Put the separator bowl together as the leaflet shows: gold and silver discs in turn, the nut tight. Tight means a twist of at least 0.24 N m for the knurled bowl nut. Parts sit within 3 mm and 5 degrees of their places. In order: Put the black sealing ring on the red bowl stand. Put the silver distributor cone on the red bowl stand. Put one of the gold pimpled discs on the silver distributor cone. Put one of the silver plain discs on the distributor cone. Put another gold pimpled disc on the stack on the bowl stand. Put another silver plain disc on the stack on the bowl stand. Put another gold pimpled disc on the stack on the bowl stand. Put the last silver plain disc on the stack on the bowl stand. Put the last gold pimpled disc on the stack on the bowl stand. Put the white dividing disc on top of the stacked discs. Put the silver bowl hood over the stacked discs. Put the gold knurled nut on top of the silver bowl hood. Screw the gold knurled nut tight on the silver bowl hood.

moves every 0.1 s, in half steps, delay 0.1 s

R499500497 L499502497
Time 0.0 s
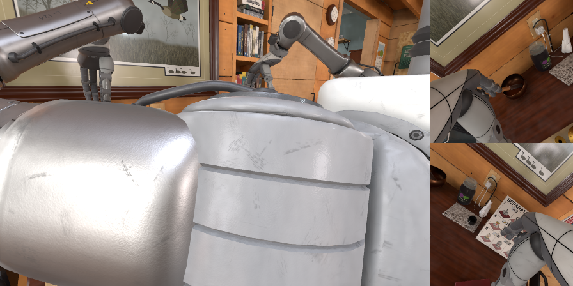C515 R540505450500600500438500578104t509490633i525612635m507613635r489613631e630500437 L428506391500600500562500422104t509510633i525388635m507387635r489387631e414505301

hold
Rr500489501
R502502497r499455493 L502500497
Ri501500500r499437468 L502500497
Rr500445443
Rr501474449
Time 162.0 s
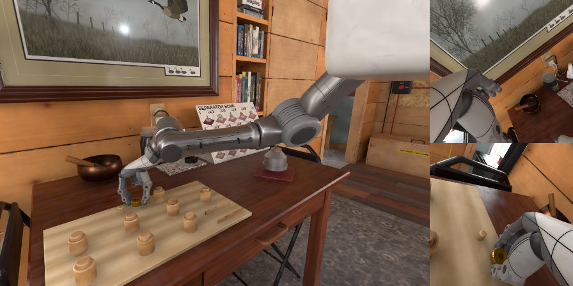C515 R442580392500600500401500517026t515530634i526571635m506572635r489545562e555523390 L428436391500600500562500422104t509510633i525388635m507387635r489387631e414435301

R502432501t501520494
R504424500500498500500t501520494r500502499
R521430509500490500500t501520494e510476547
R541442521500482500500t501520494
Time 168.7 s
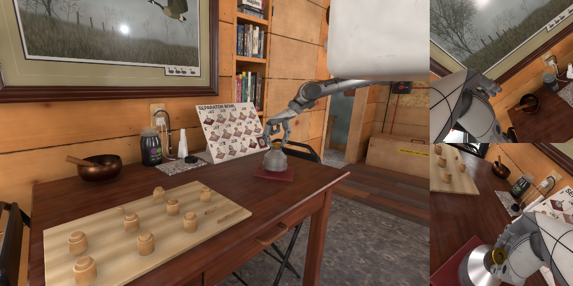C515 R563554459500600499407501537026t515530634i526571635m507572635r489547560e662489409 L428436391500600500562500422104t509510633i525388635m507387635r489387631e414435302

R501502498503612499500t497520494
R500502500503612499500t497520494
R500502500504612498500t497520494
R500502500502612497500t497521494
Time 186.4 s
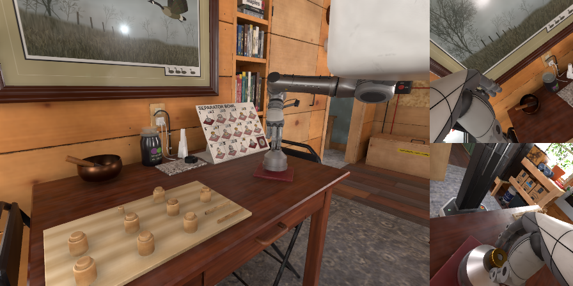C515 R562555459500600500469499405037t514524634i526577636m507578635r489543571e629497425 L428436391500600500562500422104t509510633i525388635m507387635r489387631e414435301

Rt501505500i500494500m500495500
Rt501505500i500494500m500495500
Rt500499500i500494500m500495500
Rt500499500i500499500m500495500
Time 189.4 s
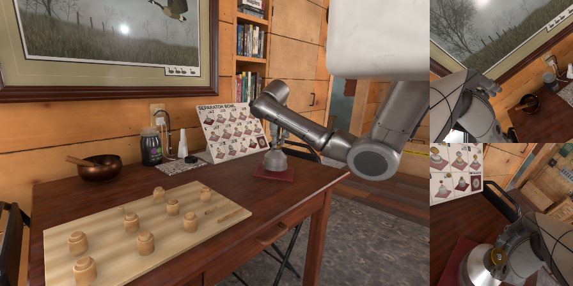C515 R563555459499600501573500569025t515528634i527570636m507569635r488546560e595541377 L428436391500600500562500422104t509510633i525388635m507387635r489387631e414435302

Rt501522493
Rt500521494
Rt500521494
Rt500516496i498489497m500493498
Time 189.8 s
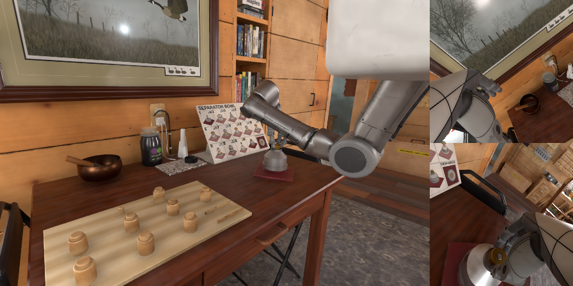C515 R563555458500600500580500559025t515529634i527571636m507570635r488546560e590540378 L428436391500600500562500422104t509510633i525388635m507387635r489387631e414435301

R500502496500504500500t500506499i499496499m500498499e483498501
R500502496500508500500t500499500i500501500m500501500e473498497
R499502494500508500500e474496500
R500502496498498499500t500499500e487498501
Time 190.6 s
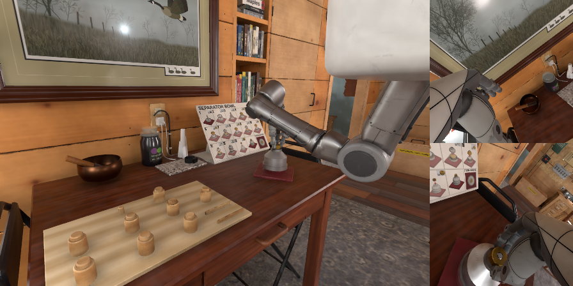C515 R563555458501600500550500587034t514525634i527576636m507574635r488546561e600542373 L428436391500600500562500422104t509510633i525388635m507387635r489387631e414435301

R503500499499392502500t500499500i499503499m500504500
R503502499499390502500r501499506
R502500501500390504500i500499500r501499505e631460529
R502500501500392504500i500499500r501499505
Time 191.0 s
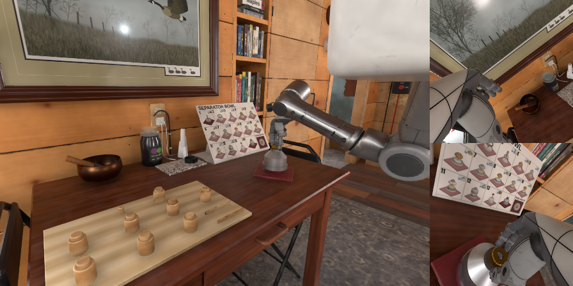C515 R563556459502600500476501597039t514524634i526579635m507578635r489544568e626538376 L428436391500600500562500422104t509510633i525388635m507387635r489387631e414435302

R501498498500392504500r500499503
R501498498500392504500
R500498500500392504500
R500500500498390503500e562400592
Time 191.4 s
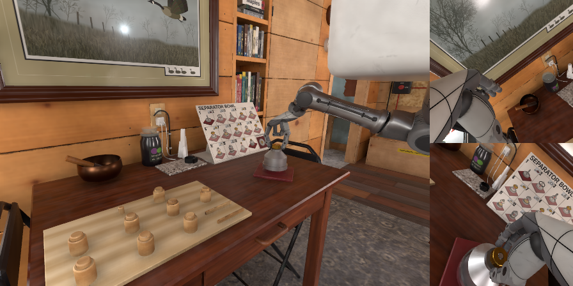C515 R563556459502600501415501553038t514524634i526578635m507578635r489543571e648523389 L428436391500600500562500422104t509510633i525388635m507387635r489387631e414435302

R500498500498392503500
R500496500498392503500e497420593
R500496500498392503500
R498496499498392503500
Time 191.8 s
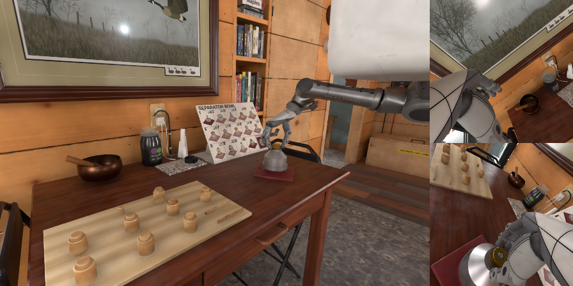C515 R563556459501600501402501480038t514524634i526578635m507578635r489543571e650507406 L428436391500600500562500422104t509510633i525388635m507387635r489387631e414435302

R498496499497392501500
R498498496497390501500
R498498496497390501500
R498498496498398499500
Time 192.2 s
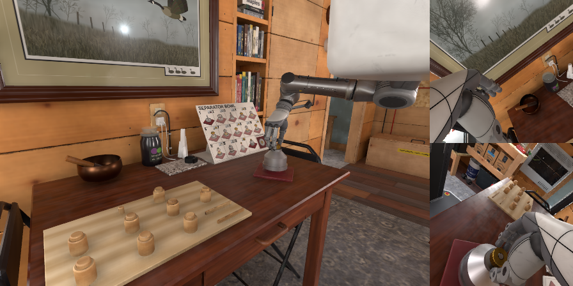C515 R562556459499600500443500418038t514524634i526578635m507578635r489543571e636500421 L428436391500600500562500422104t509510633i525388635m507387635r489387631e414435302

R498496499498434499500
R499496497499472497500e472484522
hold
R501500498
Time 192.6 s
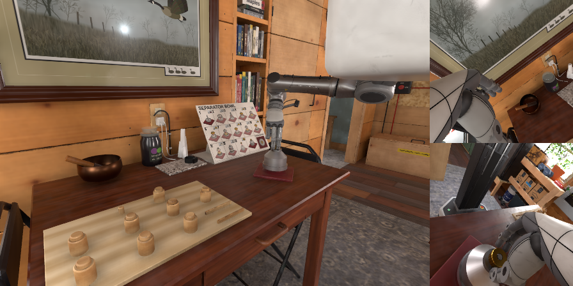C515 R562555459500600500469500405038t514524634i526578635m507578635r489543571e629497425 L428436391500600500562500422104t509510633i525388635m507387635r489387631e414435301

Rt500502500i500499500m500499500
Rt501505500i500496500m500496500
Rt501505500i500496500
Rt501505500i500496500m500496500
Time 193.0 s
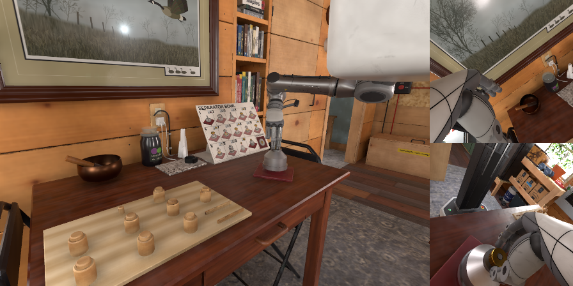C515 R562555459500600500469500405032t515527634i526575635m507575635r489543571e629497425 L428436391500600500562500422104t509510633i525388635m507387635r489387631e414435301

Rt500499500i500496500m500496500
Ri500496500m500496500
Ri500495500m500496500
Ri500501500m500496500
Rt500501500m500495500
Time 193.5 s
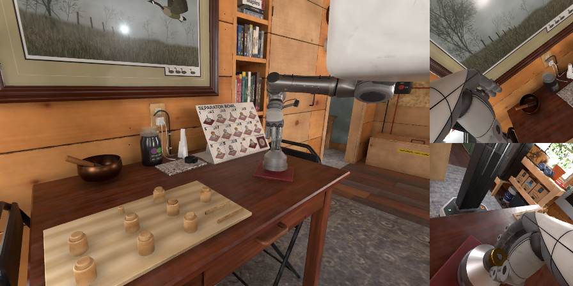C515 R562555459500600500469500405029t514525634i526571636m507570635r489543571e629497425 L428436391500600500562500422104t509510633i525388635m507387635r489387631e414435301

Rt501509498i499496499m500498499r500500499
Rt501516496i499492498m500495497r500500497
Rt501511498i499494499m500497498
R501500498500506500500t501512498i499494499m500495498r500500497
R501500498500542500500t501514497i499493498m499494498r500500497
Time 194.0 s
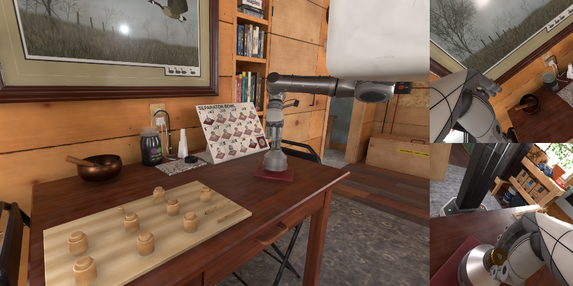C515 R562555459500600500469500405027t515528634i526571635m507570635r489543569e629497425 L428436391500600500562500422104t509510633i525388635m507387635r489387631e414435301

R501500498500580500500t501515497i499492498m499493498r500500497
R504500498502602501500t501515496i499491498m499492497r500500497
R504500498502606501500t501518495i498491498m500492497r500501497
R504502498502608501500t501520494i498489497m500491496r500501497
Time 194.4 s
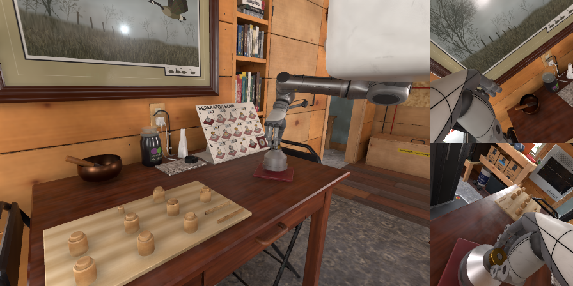C515 R562555459501600500424500435026t515528634i526571636m506570635r489544565e643500417 L428436391500600500562500422104t509510633i525388635m507387635r489387631e414435301

R504502498502608501500t501521494r500501497
R504502498502608501500t501520494e553538425
R502502497502608501500t501520494r500501498
R502502497502608501500t501520494e505576415
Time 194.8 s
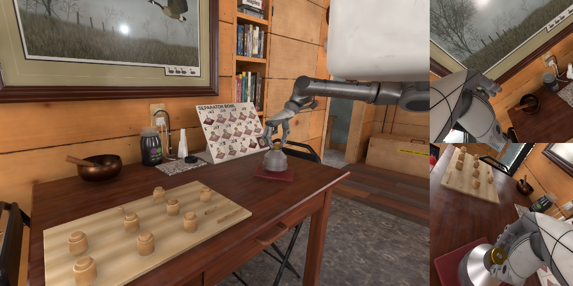C515 R562555459501600499400501505025t515529634i526571636m506570635r489545562e654507402 L428436391500600500562500422104t509510633i525388635m507387635r489387631e414435301

R503502495502606501500t501519494i498488496r500502499
R502502494503606499500t501519494e444602417
R500502496503608499500t500519494
R500502496503608499500t500519495
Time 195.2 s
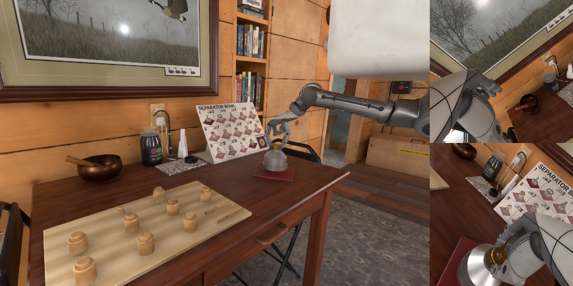C515 R563556459500600499430500571025t515529634i526571635m506570635r489547560e645526385 L428436391500600500562500422104t509510633i525388635m507387635r489387631e414435302

R502502494502608497500t500519495
R502502494500608496500t500519495
R500502496500608496500t500519495
R500502496499608497500t500519495
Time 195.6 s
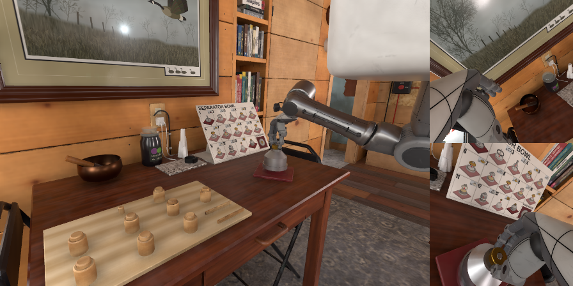C515 R563555459499600500498500600025t515529634i526571635m507570635r489547560e621539377 L428436391500600500562500422104t509510633i525388635m507387635r489387631e414435302

R500502496499608497500t500519494m500491497e363514507
R499502494499608497500t500520494
R499502494500600496500t500520494
R499502494499566497500t500520494e405490511
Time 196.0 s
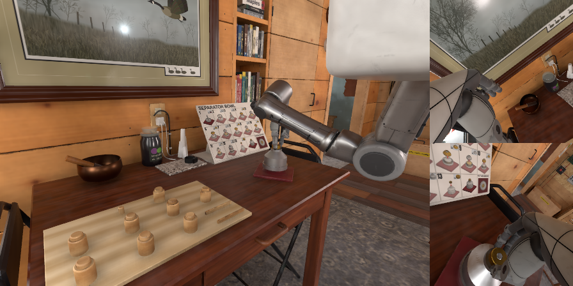C515 R563555458499600500567501574025t515529634i526571635m507570635r489547560e595541377 L428436391500600500562500422104t509510633i525388635m507387635r489387631e414435302

R500502496499528497500t500520494
Rt500520494
Rt500520494
Rt500515496i498491498m500493498
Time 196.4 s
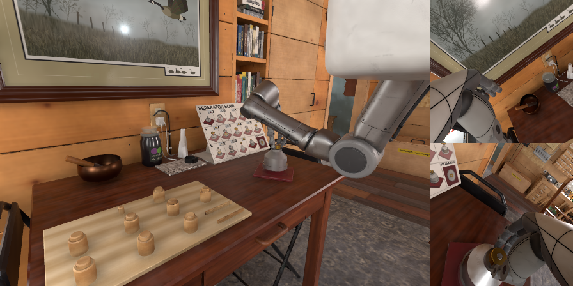C515 R563556458500600501581500559025t515529634i527571635m507570635r489547560e590540377 L428436391500600500562500422104t509510633i525388635m507387635r489387631e414435301

R500502496498504499500t500505499i499497499m500498499
R500502496498508499500t500499500i500501500m500501500e476498501
R500502496500508500500e472498499
R499502497500500500500t500499500e485498497
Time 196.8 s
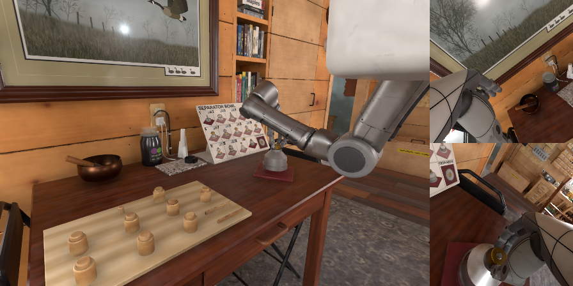C515 R563556458500600500582500557028t515528634i527573635m507571635r489547560e587540377 L428436391500600500562500422104t509510633i525388635m507387635r489387631e414435301

R501502498500464500500t500499500i499500500m500501500e529506495
R503502499500428500500t500497500i500502500m500503500
R504502498500406500500t499496500i499504500m500506500r500499503
R503500499499400502500i499504500m500507501r500499506e613500494
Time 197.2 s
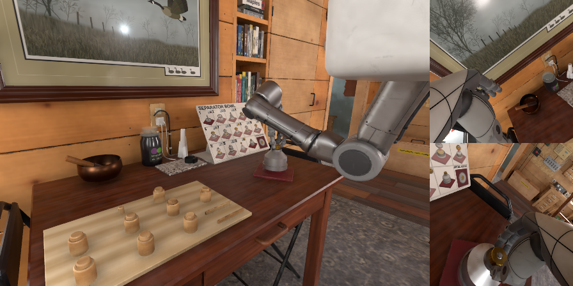C515 R563556458501600500561499579032t515526634i527575635m507573635r489547560e599543374 L428436391500600500562500422104t509510633i525388635m507387635r489387631e414435301

R502500501499400502500
R502500501501400503500m500502500r500499506
R503502499500400504500m500499500r500498505e620470520
R503500499500400504500r500498504
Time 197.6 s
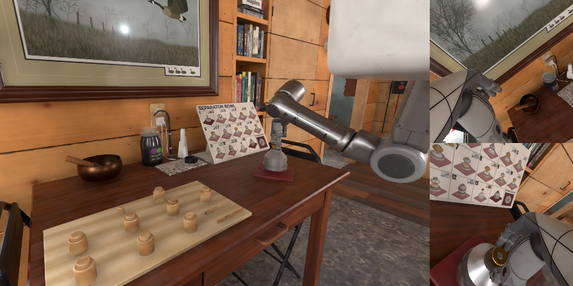C515 R563556458502600500495500600039t514523634i525578636m507579635r489545568e623539375 L428436391500600500562500422104t509510633i525388635m507387635r489387631e414435301

R503500499500400504500i500499500
R502498501500402504500r500500501
R500498500500402504500r500500501
R500498500500408504500t500501500
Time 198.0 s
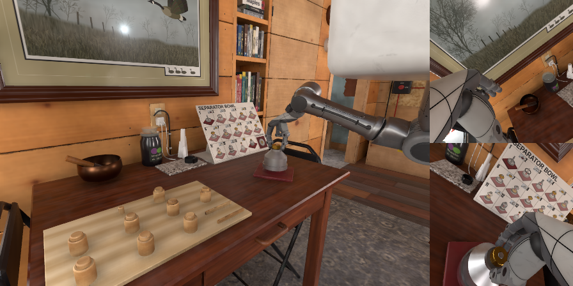C515 R563556459501600500432501573038t514523634i525577636m507578635r489544571e645527385 L428436391500600500562500422104t509510633i525388635m507387635r489387631e414435301

R502498501500440504500
hold
R501498498499496502500
R499498497
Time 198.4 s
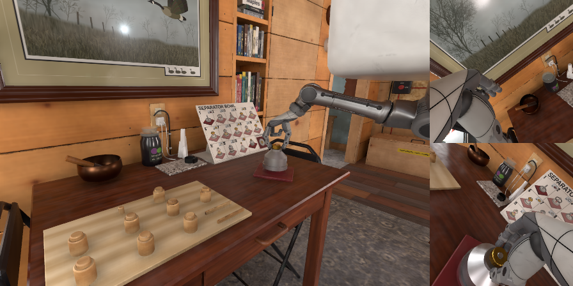C515 R563556459500600500411500545037t514524634i525577636m507578635r489544571e651519391 L428436391500600500562500422104t509510633i525388635m507387635r489387631e414435302

hold
hold
hold
hold
R499502497
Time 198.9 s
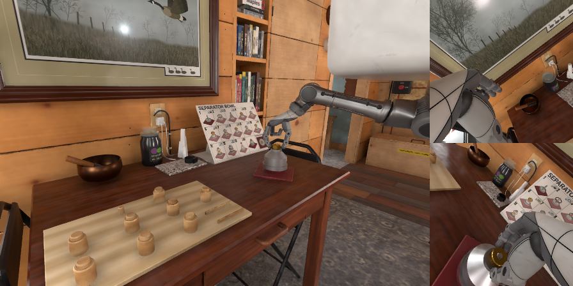C515 R563556459500600500411500545037t514524634i525577636m507578635r489544571e650519391 L428436391500600500562500422104t509510633i525388635m507387635r489387631e414435302

hold
R501502498
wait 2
Rt501503500i500496500m500496500
Rt501505500i500495500m500495500
Ri500495500m500495500
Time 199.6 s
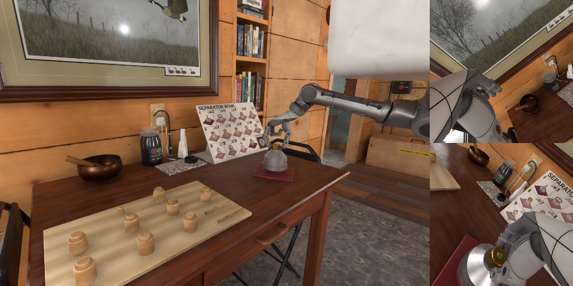C515 R563556459500600500411500545032t515526634i525574636m507575635r489544571e650519391 L428436391500600500562500422104t509510633i525388635m507387635r489387631e414435302

Rt501504500m500495500
Rt500501500m500499500
Rt501514496i499492498m499492497r500500498
Rt503529490i498485495m499486493r500500497
Rt504538484i498480493m499480491r500500497
R499500497500514500500t504536485r500500497
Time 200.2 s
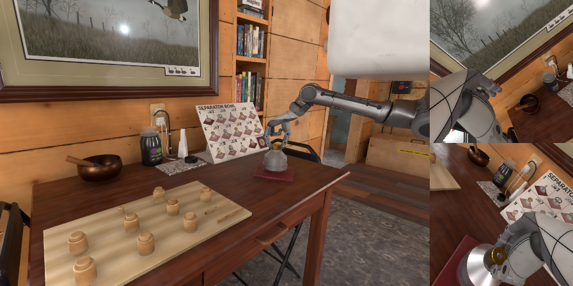C515 R563556459500600500411500545027t515530634i525572635m507574636r489544569e650519391 L428436391500600500562500422104t509510633i525388635m507387635r489387631e414435302

R499500497500540500500t504537485i497480494m499479491r500500497
R500500496500562500500t504537485r500500497
R499500494501572498500t504537485r500500497
R499502494501574498500t504536484r500501497
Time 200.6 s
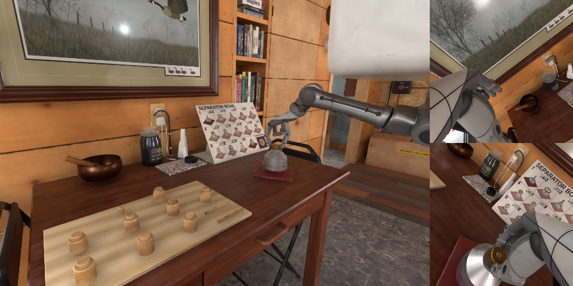C515 R563556459499600500428499569025t515530634i526572636m506573636r489544566e644528383 L428436391500600500562500422104t509510633i525388635m507387635r489387631e414435302

R499502494501574498500t504537484r500501497
R500502496499574497500t504537484i497481493r500501497
R498502496499574497500t504537485
R496502495498574499500t504536484r500501498
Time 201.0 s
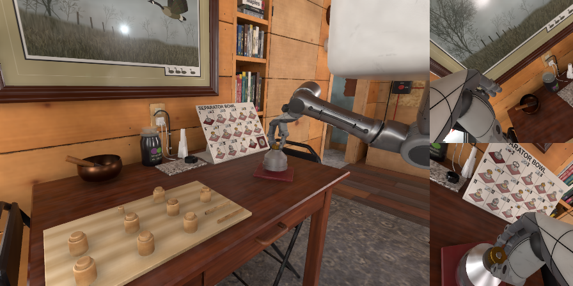C515 R564556459500600500470500595025t515531634i527572636m506571636r489545562e629537376 L428436391500600500562500422104t509510633i525388635m507387635r489387631e414435302

R494502494500574500500t504537485i495480493
R490502494500558500500t504536484i495480493m500484492r500502499
R488502497501532498500t504536484m500492496
Rt504535485
